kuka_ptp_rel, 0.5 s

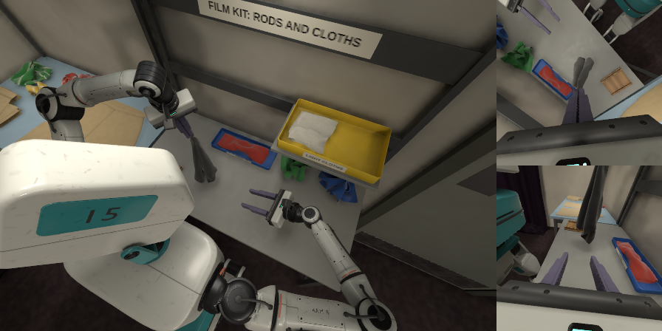R joints 85 76 -106 119 150 -41 -87, 367 -117 136, 4 91 -42, 100 -4 -1, 55. L joints 132 31 -89 97 -62 104 -59, 407 122 379, 19 1 -98, -77 62 -15, 2. Torso joints 326. Base. Camera 77 -259 973, 44 22 -87, 43 -90 -1

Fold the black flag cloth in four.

L: PTP_REL {A1 0.09, A2 -0.67, A3 1.12, A4 2.43, A5 -3.77, A6 0.34, A7 -7.77}
L: GRIP(0.0)
